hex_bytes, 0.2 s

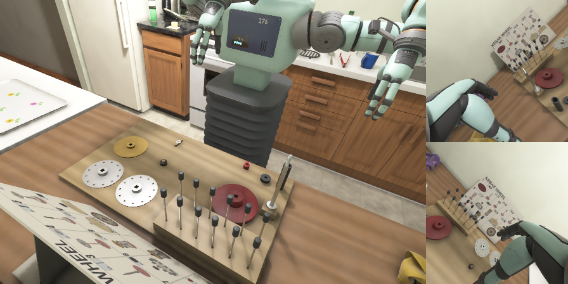R 3 188 580, 0 100 0, -48 0 -88, 81, tips 13 -10 103, 18 89 104, 3 90 105. L 360 219 436, -6 100 4, 48 -1 88, 80, tips 13 7 104, 18 -85 105, 3 -85 105. Base. Camera 541, 5 62 78, 100 -7 0

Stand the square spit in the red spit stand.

80F7FF80080080080000080080080080080080080080080085571293E8149B68024818027AF8007FF85A80280185A800800800800
